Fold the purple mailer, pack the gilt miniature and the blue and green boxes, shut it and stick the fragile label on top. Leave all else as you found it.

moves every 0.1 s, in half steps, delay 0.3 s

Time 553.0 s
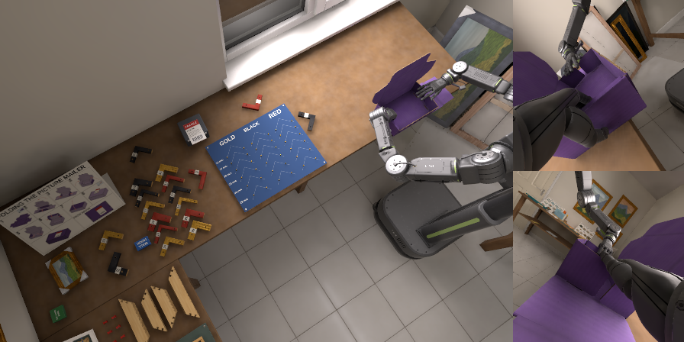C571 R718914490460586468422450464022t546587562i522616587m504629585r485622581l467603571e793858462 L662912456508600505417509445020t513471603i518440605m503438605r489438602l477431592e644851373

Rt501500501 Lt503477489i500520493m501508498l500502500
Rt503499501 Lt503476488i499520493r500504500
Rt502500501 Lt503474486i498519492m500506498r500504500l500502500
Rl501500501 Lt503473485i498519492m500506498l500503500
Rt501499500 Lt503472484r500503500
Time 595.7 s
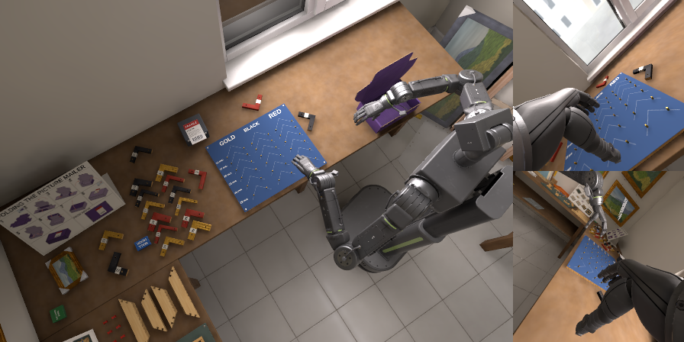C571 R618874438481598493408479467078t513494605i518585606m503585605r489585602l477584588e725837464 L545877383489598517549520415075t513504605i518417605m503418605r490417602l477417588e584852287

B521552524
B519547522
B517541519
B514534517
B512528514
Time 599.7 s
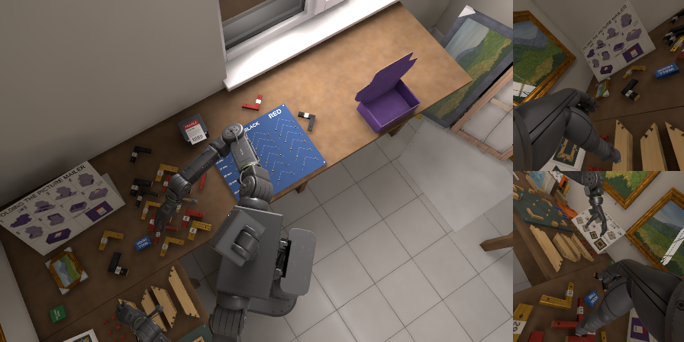C571 R405874327488598483441479422078t513494605i518585606m503585605r489585602l477584588e477837404 L375877241481598509587520456075t513504605i518417605m503418605r490417602l477417588e459851178

hold
hold
R470520483503508496500
R434544467506518493500
R406562454509524491500
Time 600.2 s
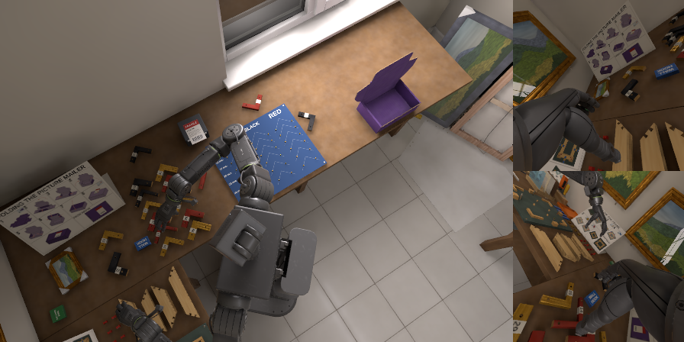C571 R405874327488598483441479422078t513494605i518585606m503585605r489585602l477584588e477837404 L374877241482598509587520456075t513504605i518417605m503418605r490417602l477417588e459852178

R397568449511528490500
R396568447511528490500
R398568446511528490500
R400572447512530492500
R405580452512530492500
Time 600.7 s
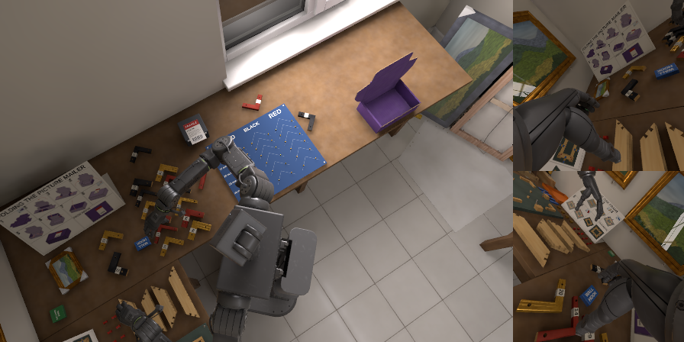C571 R390884320492599489431486429078t513494605i518585606m503585605r489585602l476584588e466845394 L374877241482598509587520456075t513504605i518417605m503418605r490417602l477417588e459852178

R416594457512530492500
R433600465512528492500
R459576477
R479542488
hold
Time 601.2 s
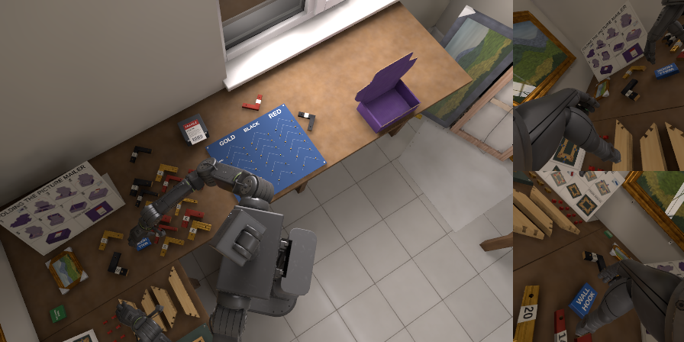C571 R371901311499600497417497444078t513494605i518585606m503585605r489585602l476584588e450852373 L374877241481598509587520456075t513504605i518417605m503418605r490417602l477417588e459852178

R500504500501502502500
hold
hold
R499508503500502500500
R497518504500504500500
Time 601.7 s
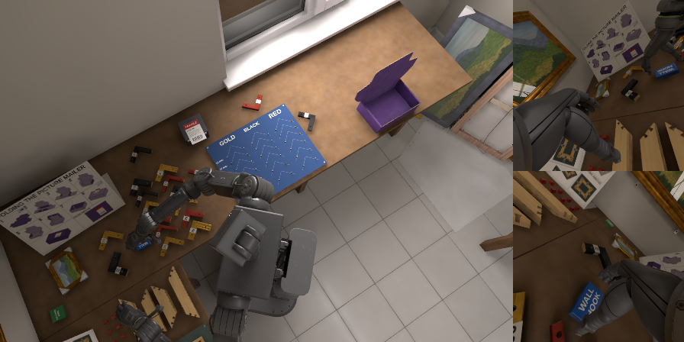C571 R367909309500600500414500449078t513494605i518585606m503585605r489585602l476584588e447854364 L375877241481598509587520456075t513504605i518417605m503418605r490417602l477417588e459852178

R497526504
R499530503
R501530502
R503528501
hold
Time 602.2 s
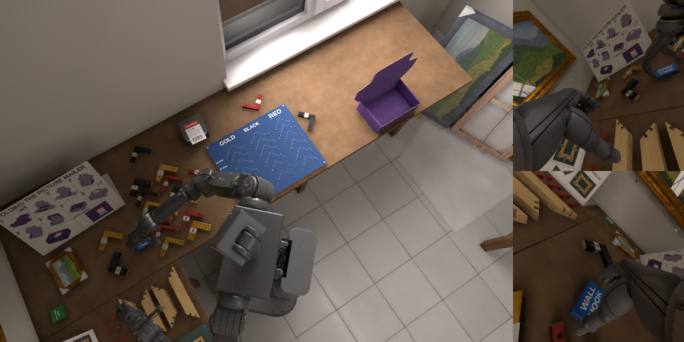C571 R366912309500600500413500451078t513494605i518585606m503585605r489585602l476584588e447855363 L375877241481598509587520456075t513504605i518417605m503418605r490417602l477417588e459852178

R503510501
hold
Rt500503500i500498500m500497500r500498500l500497501
Rt500505500i500496500m500495500r500496500l500495502
Ri500496500r500496500l500495502
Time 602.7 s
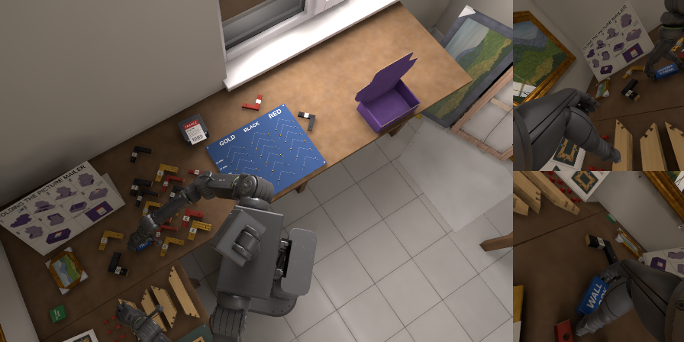C571 R366916309500600500413500451078t513494605i518585606m503585605r489585602l476584588e447856361 L375877241481598509587520456075t513504605i518417605m503418605r490417602l477417588e459852178

Rt500504500i500496500m500495500r500496500l500494502
Rt500504500i500496500m500495500r500496500l500495501
Rt500504500i500496500m500495500r500496500l500496500
Rt500504500i500497500m500495500r500496500l499499499
Rt500499500i500501500m500495500r500496500l499502499
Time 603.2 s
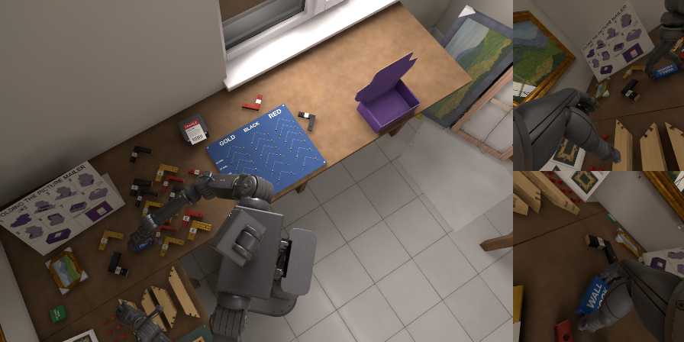C571 R366916309500600500413500451067t513500605i518579606m503580605r489580602l478573592e447856360 L375877241481598509587520456075t513504605i518417605m503418605r490417602l477417588e459852178

Rm500495500r500500499l499503498
Rt499501500i500501500m500500501l499505498
Rt500510500i500496500m500499500r500499500
Rt500518500i500492500m500498500r500497501
R501496502t501521499i500490500m500495500
R501476502t500519499
R501452502t500519499i500490500m500493500l499502499
